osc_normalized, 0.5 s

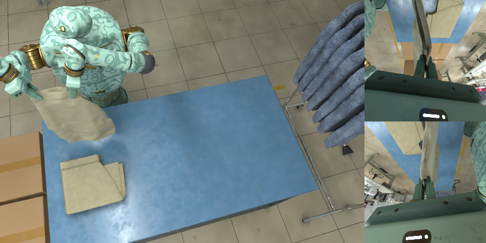R 395 -179 535, 24 40 -88, -97 8 -23, 6. L 409 -58 523, 15 -33 -93, 97 -12 20, 6. Base. Camera 1048 144 1497, -39 16 -91, 28 96 6

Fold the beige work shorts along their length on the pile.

[-0.108, -0.001, -0.146, 0.004, 0.051, -0.004, 0.89, -0.104, -0.001, -0.145, 0.000, 0.040, -0.014, 0.88, 0.000, 0.000, 0.000]
